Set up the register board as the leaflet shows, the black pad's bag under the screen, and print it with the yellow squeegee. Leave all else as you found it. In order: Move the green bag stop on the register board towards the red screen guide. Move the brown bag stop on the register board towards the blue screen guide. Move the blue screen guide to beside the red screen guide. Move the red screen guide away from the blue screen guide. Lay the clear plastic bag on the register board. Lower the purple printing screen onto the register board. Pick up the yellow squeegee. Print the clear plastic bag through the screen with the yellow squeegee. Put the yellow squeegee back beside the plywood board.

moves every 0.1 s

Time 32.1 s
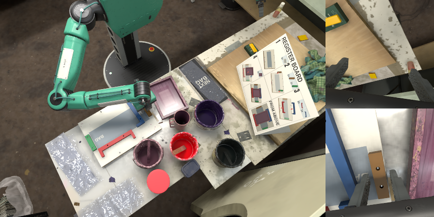C568 R476760354500600500583500555036e384718349 L636718490542591495512500599110e583688580

R492474489500499500500e495485496
R487478481500498500500
R483490474500497500500
R483499474
R486501479500499500500
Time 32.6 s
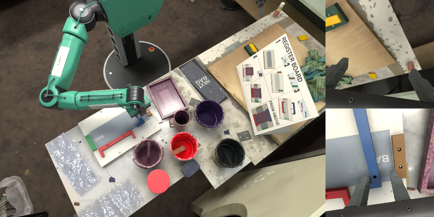C568 R470753343500600500582500558036e378712349 L636718490542591495512500599110e583688580

R492500488500499499500
R496500495
hold
hold
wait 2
R500505500
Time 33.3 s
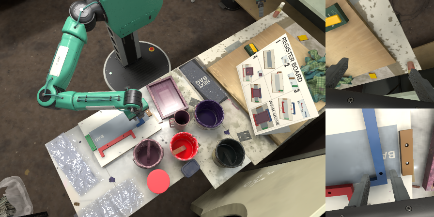C568 R468754341500600500581500558036e376712349 L636718490542591495512500599110e583688580

R500511500
R499516500
R499517500
R499515501
R499511501500500500464
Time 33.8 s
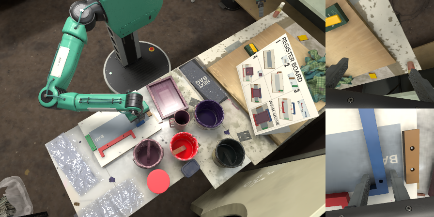C568 R468762341500600500581500559036e376715350 L636718490542591495512500599110e583688580

R499505500
hold
R499500500
R499499500
R499492500
R498484499499502500500
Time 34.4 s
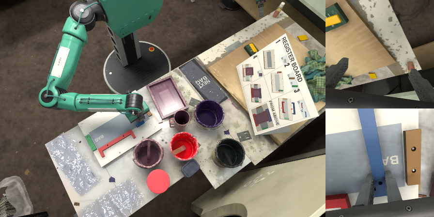C568 R468762341500600500581500559020e375715350 L636718490542591495512500599110e583688580

R493481492500510500500
R487485485500519501500
R482492479500526500500
R481496477500529500500e487493503
R480499476501530500500
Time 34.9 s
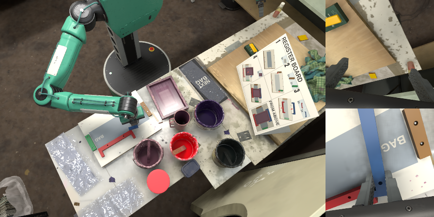C568 R462756333500600500596500527020e371712351 L636718490542591495512500599110e583688580

R480498476500530500500
R480499476500529501500
R481498476500529501500
R480498476500530500500
R480498476499530500500
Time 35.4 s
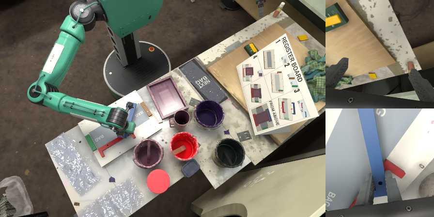C568 R452755320500600500596501473020e365710353 L636718490542591495512500599110e583688580

R480498476500529500500
R481499477500529500500
R481499477500530500500
R481498477500529500500
R484498481500524500500e496496501
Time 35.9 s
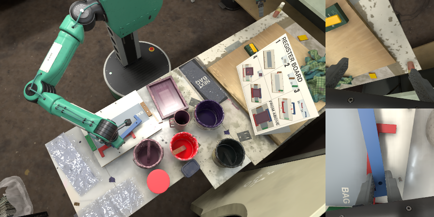C568 R442755308500600500568500427020e362709355 L636718490542591495512500599110e583688580

R488498486500518500500
R493498492500509500500
R497499498500503500500
hold
R500499501
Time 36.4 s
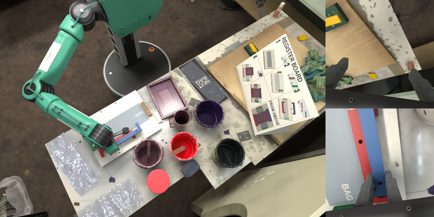C568 R439755304500600500555500417020e361708355 L636718490542591495512500599110e583688580

hold
hold
R500499501
hold
R500499501
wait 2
R507501495
R515504489
R518507486
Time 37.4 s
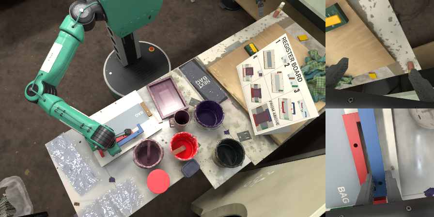C568 R442756301500600500555501417020e365710353 L636718490542591495512500599110e583688580

R516508487
R509509492
R503510498
R499511501
R499510501
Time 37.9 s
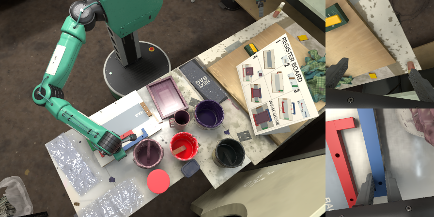C568 R447761298500600500555500417020e370712352 L636718490542591495512500599110e583688580

R499506500
hold
hold
hold
R500501500500500500514
hold
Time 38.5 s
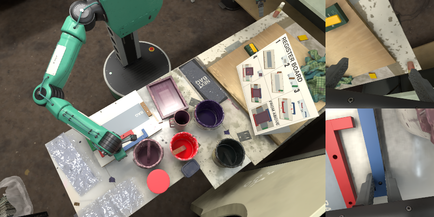C568 R447763298499600500556500417021e370713352 L636718490542591495512500599110e583688580

hold
R499500501500500499500
R499495501
R499487501
R497479504
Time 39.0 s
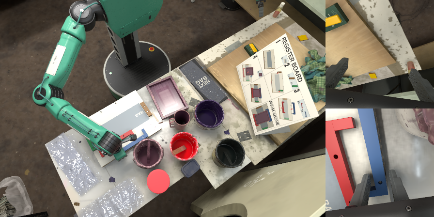C568 R447761298500600500556500417034e370712352 L636718490542591495512500599110e583688580

R493474512500500500503
R489478521500501500500
R486488528500502500500e477491508
R486497527500502500500
R489500521501502500500
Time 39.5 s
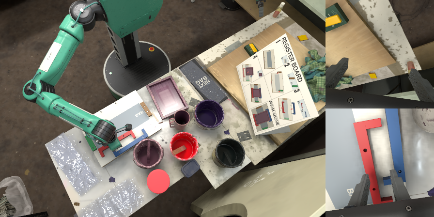C568 R441753308500600499554499416037e361708355 L636718490542591495512500599110e583687580

R493501514
hold
hold
hold
R499505500
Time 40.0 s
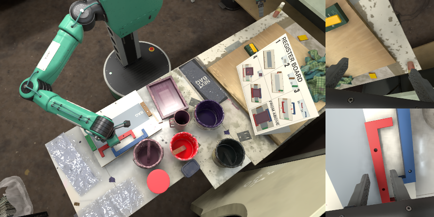C568 R440753311500600500553500415037e358708356 L636718490542591495512500599110e583687580

R499511500499500500500
R499516501499500501500
R499517501
R499515500
R498511500
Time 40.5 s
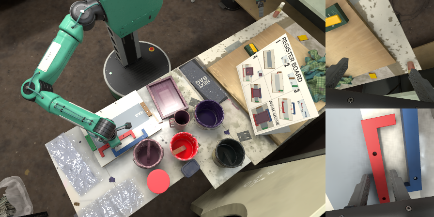C568 R440761311499600499553500415037e358710357 L636718490542591495512500599110e583687580

R499506500
R499502500
hold
R499499501500500500463
hold
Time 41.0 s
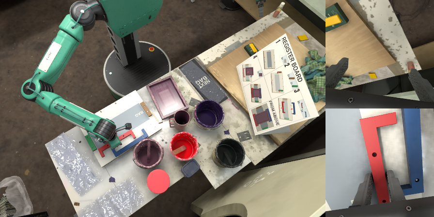C568 R439763311499600500553500415020e358710357 L636718490542591495512500599110e583687580

hold
hold
R499498500
R499491500
R499483503
R498480514
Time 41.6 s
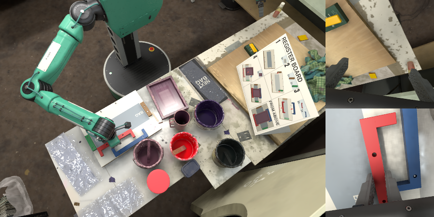C568 R439758312499600499553500415019e358710357 L636718490542591495512500599110e583687580

R495484527
R492490540500499500500
R491496547
R491500551501499500500
R490500551
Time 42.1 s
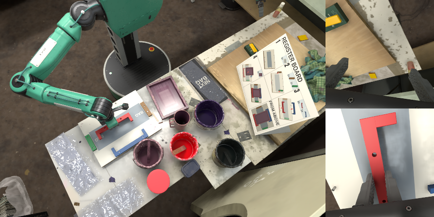C568 R435755334499600499554500416019e348706362 L636718490542591495512500599110e583687580

R491500546501499499500
R493500540501499499500
R494500530
R496500521501499500500
R498499511
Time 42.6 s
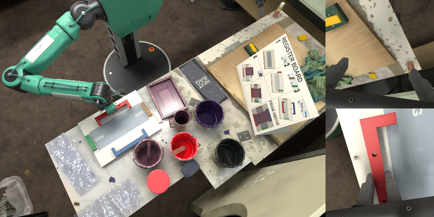C568 R433755351500600500555500417019e341702367 L636718490542591495512500599110e583687580

hold
hold
hold
R492501507
R484503513
R481505516
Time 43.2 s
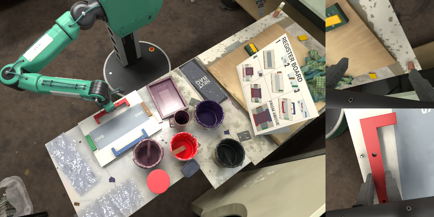C568 R429756353500600500555500417019e337700369 L636718490542591495512500599110e583687579

R484507514
R490509509
R496511503
R499511501
R500510500
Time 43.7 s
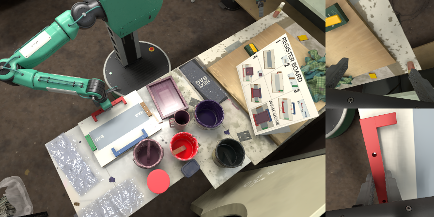C568 R425761357500600500556500417019e334697372 L636718490542591495512500599110e583687580

R500505500
hold
R499501500500501500500
hold
hold
R499501500500500500515
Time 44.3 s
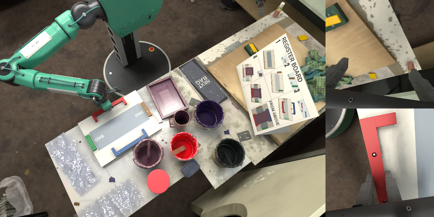C568 R425763357500600500555500417020e334697372 L636718490542591495512500599110e583687579

hold
hold
hold
R499498501
R499490501
R501481501500499500516
